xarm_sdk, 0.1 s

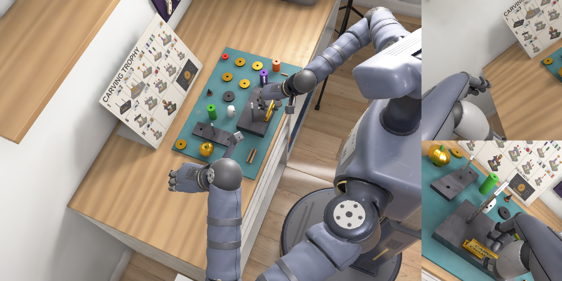R 419 -208 872, 4 0 -100, 100 6 4, 15, tips 15 32 125, 23 62 126, 6 62 126, -10 40 59, -22 40 53. L 447 240 1162, 0 0 -100, -100 0 0, 96, tips 15 12 123, 21 -106 124, 4 -106 125, -13 -107 122, -28 -104 102. Base. Camera 151 502 2114, 30 -36 -88, -90 -41 -13
right.set_servo_cartesian([419.0, -207.7, 871.8, 177.9, 0.1, 93.3])
right.set_gripper_position(135)
right.move_thumb(15.0, 31.7, 124.7)
right.move_index(23.4, 62.1, 125.6)
right.move_middle(6.0, 61.9, 125.9)
right.move_ring(-9.9, 40.5, 59.2)
right.move_little(-21.7, 39.6, 53.4)
left.set_servo_cartesian([447.2, 239.7, 1162.0, 180.0, 0.0, -90.0])
left.set_gripper_position(850)
left.move_thumb(15.1, 12.0, 123.1)
left.move_index(21.1, -105.7, 124.2)
left.move_middle(4.0, -106.2, 125.3)
left.move_ring(-12.5, -106.9, 121.6)
left.move_little(-28.1, -104.4, 102.2)
base.move(0.0, 0.0, 0.0)

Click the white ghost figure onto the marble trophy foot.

right.set_servo_cartesian([421.6, -206.3, 889.7, 178.3, 0.4, 95.8])
right.set_gripper_position(308)
right.move_thumb(15.0, 18.7, 124.7)
right.move_index(23.4, 75.1, 125.6)
right.move_middle(6.0, 75.9, 125.9)
right.move_ring(-9.9, 41.5, 64.2)
right.move_little(-20.7, 39.5, 59.4)
left.set_servo_cartesian([447.3, 239.8, 1161.9, 180.0, 0.0, -90.0])
